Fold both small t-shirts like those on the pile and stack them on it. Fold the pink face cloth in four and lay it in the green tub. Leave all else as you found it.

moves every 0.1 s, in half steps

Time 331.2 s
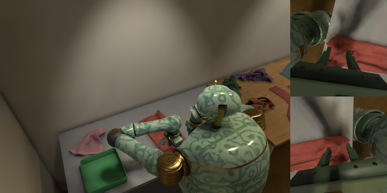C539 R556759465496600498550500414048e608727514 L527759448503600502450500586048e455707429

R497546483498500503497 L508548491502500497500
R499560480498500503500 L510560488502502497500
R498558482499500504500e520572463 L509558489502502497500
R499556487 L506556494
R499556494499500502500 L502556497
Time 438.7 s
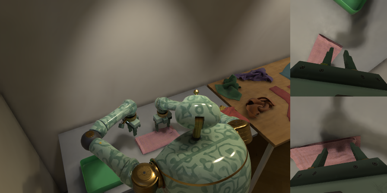C539 R514777504500600499590500543068e585734493 L469756478500600500432500573033e429696417

R493522496 L501498498
R495520497
R498518496
R501512498
R502510501
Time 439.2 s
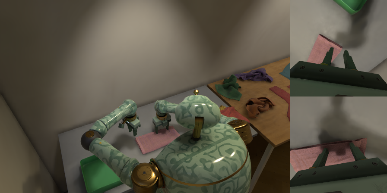C539 R514781503500600500590500544068e584737491 L469756477500600500432500573033e429696417

R502508501500500500506
R503506499
R506506502500500500508
R508506503
R509504504500500500507
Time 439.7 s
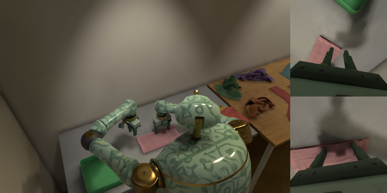C539 R514782504500600500590500544086e584737491 L469756477500600500432500573033e429696417

R509504504e508512496
R509504504499500502506e508512496
R508504503
R509504504500500500507
R509506504
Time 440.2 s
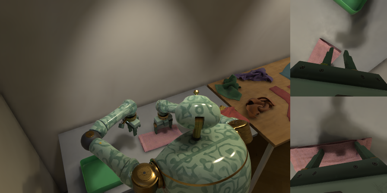C539 R516782505501600500590499544098e586738491 L469756477500600500432500573033e429696417

R509504504499500502506
R508504503
R508502503
R506486502
R504466501
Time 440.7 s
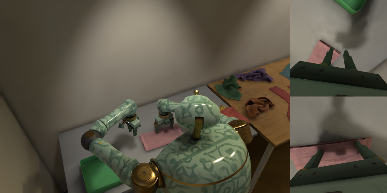C539 R517780506500600500590500544104e587738492 L469756477500600500432500573033e429696417

R503442499
R503424499500500500500
R500414500
R500420500
R501448498
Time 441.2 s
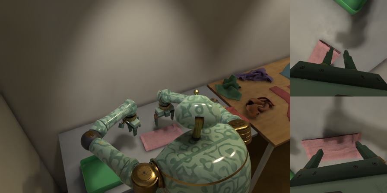C539 R518761506500600500590500544104e588725498 L469756477500600500432500573033e429696417

hold
hold
hold
hold
R511494502502510501497 L512498500500488500500
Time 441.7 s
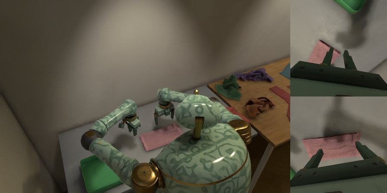C539 R518760506500600500590500543101e588723498 L469756477500600500432500573033e429696417

R523490505501518503495 L522496503500478500503
R533486508501524506500 L533496505500474500500
R534484506501524506497 L536496507500472500500
R537482505501524503500 L538498508500472500500
R540482505501522503496 L541500507500472500500
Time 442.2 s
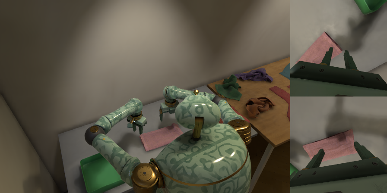C539 R526756507496600501597503523091e597720500 L478756479500600500416500554036e433693421

R544482505501522503500e547492502 L542502509500472500500
R547478505501522503497 L544504510500472500500
R547478505501524503500 L547506512500474500500
R547476502499522504497 L546506514500474500503
R550476500499522504500 L547508512501472498500
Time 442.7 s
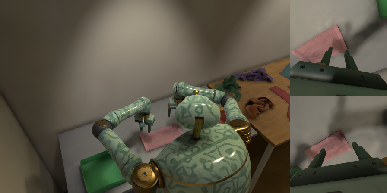C539 R538751509493600503600507503086e610716500 L489758482500600499405500531039e440691429

R550474500501522503497 L549510513503472499500
R550472497501524503500 L548512515502474501500
R549472494501524503496 L545514515500474500500
R549474494501522503500 L543516514500472500500
R548474493501522503497 L544518512501472498503
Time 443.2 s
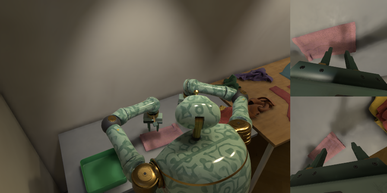C539 R551744508490599506598510482075e624710497 L501761486499600500400500506039e450691435

R544474491501524506500 L542518513501474498500
R544474488499524504497 L539520514500474500500
R541474489501522503500 L536522511500472500500
R538476489501522503497 L532526509501472498500
R535478487501522503500 L526526508501474498500
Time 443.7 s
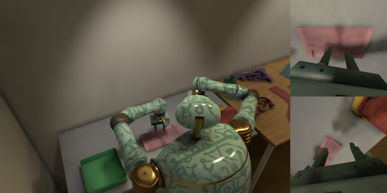C539 R562738505488599509591515462070e636705492 L511768489500600500402500482042e459693440

R532478488501524503496 L522526507500474500500
R529480488501524503500 L517526507500472500503
R525484490501522503500 L511526505502474501500
R514490493501512503500 L504532501502484501500
L500540500
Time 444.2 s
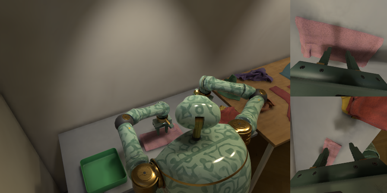C539 R568734503487598512584518448066e644701488 L514776491499600500407499463045e464696443

L500544500
L500542500
L500526500501500498500
L499512497
L499504497500500500497
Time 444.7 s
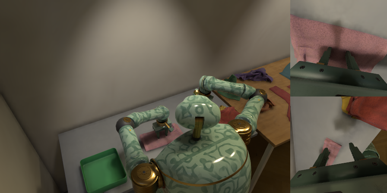C539 R568734503487598512584517448066e644701488 L514783491500600500407500463045e465702443

L501504498500500500496
L501504498500500500509
L499502497500500500497
hold
hold
hold
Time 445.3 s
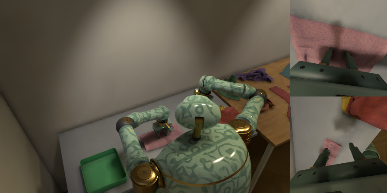C539 R568734503487598512584517448066e644701488 L514783491500600500407500463038e465702443

L500504500500500500497
L500504500500500500490
hold
L499502497500500500503
hold
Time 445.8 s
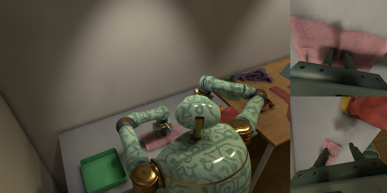C539 R568734503487598512584517448066e644701488 L514783491500600500407500463032e465702443

hold
hold
L498504499500500500494
hold
hold
L499502497499500502497
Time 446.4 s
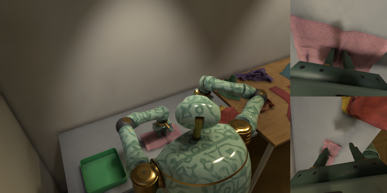C539 R568734503487598512584517448066e644701488 L514783491500600501407500462026e465702443

L499502497499500502493
hold
hold
hold
L500504500500502500493
hold
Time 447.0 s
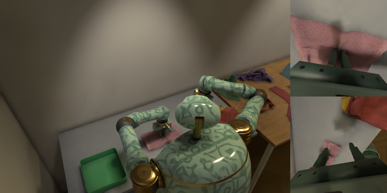C539 R568734503487598512584517448066e644701488 L514783491500600500407500463013e465702443

hold
hold
L500502500500500500495
hold
hold
L499504497
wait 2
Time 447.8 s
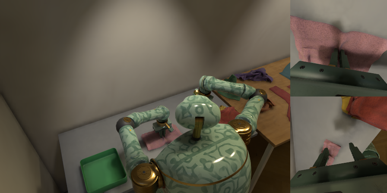C539 R568734503487598512584517448066e644701488 L514783491500600500407500463008e465702443

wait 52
L498496499
L498482499
L501468498500500500495
L501462498
L501470498
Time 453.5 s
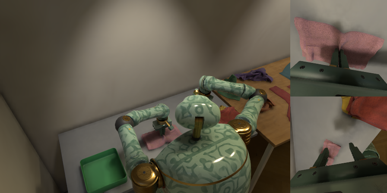C539 R568734503487598512584517448066e644701488 L514778491500600500407500463004e464699443

L500484500
hold
hold
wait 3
L498492499
L499484497
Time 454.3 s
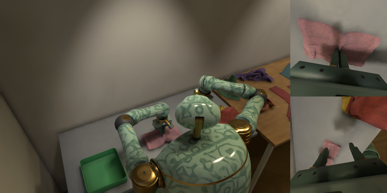C539 R568734503487598512584517448066e644701488 L514775491500600500407500463004e464697443

L501478498
L500480500
L500480500
L500480500
L500478500
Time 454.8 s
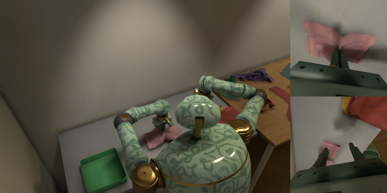C539 R568734503487598512584517448066e644701488 L514770491500600500407500463004e464694442

L501480498
L501480498
L501482498
L500488500
hold
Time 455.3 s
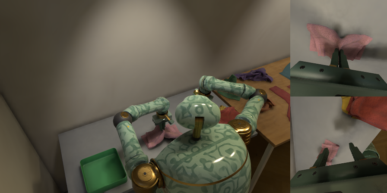C539 R568734503487598512584517448066e644701488 L514766491500600500407500463004e463691442

hold
L499498497
hold
hold
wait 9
L500508500
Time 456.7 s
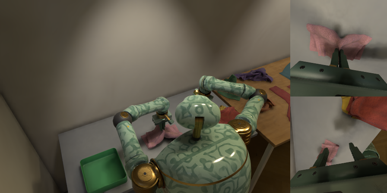C539 R568734503487598512584517448066e644701488 L514766491500600500407500463004e463691442

L500518500
L500522500
L501522498
L501522498
L500520500
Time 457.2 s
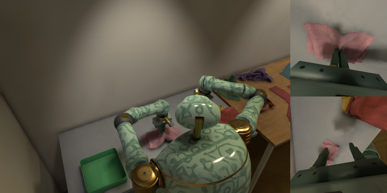C539 R568734503487598512584517448066e644701488 L514772491500600500407500463004e464695442

L500520500
L498522499
L498522499
L500520500
L501522498
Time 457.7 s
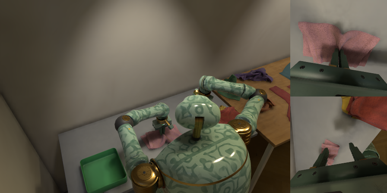C539 R568734503487598512584517448066e644701488 L514777491500600500407500463004e464698443

L501522498
L500520500500500500500
L501520498
L501512498
hold
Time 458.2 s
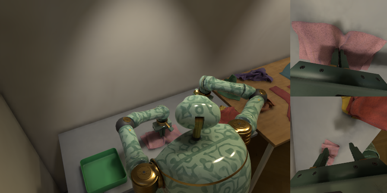C539 R568734503487598512584517448066e644701488 L514781491500600500407500463004e465702443

hold
hold
L499496497
L499488497
L501482498
L500480500500500500510
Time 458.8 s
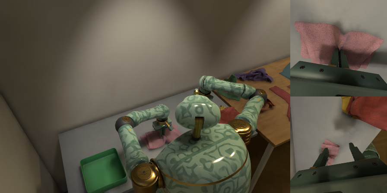C539 R568734503487598512584517448066e644701488 L514779491500600500407500463004e464700443

L500484500500500500507
L499490502500500500508
L498492503
L498494503500500500508
L496496507
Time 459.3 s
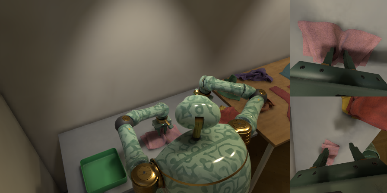C539 R568734503487598512584517448066e644701488 L513777491500600500407500463031e464699443

L495500511500500500510
L494502513
L495502511
L497506508
L498512503
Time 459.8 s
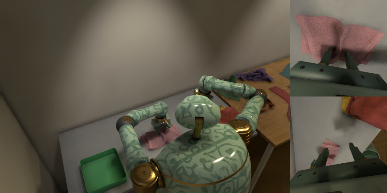C539 R568734503487598512584517448066e644701488 L512778494500600500407500463041e465700443

L499516502
L499516502
L499518502
L499516502500500500505
L498510499
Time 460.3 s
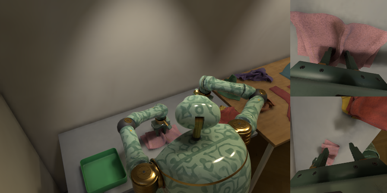C539 R568734503487598512584517448066e644701488 L512782495500600500407500463046e466704443

hold
hold
L500500500500500500506
hold
L498500499500500500505
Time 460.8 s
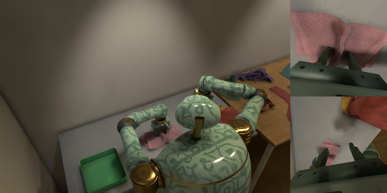C539 R568734503487598512584517448066e644701488 L512782495500600500407500463056e466704443

hold
L499500497500500500506
L501500498
L500502500500500500506
hold
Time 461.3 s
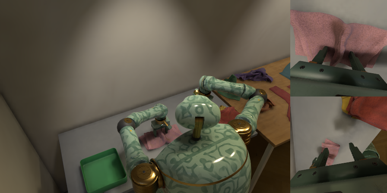C539 R568734503487598512584517448066e644701488 L512783495500600500407500463068e466704443

L500500500500500500505
Le504492501
L501500498500500500506
hold
L501502498500500500506
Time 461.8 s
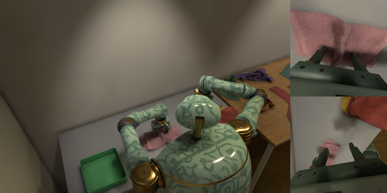C539 R568734503487598512584517448066e644701488 L512782495500600500407500463084e467703443

hold
L500500500500500500506
hold
L500500500500500500506
hold
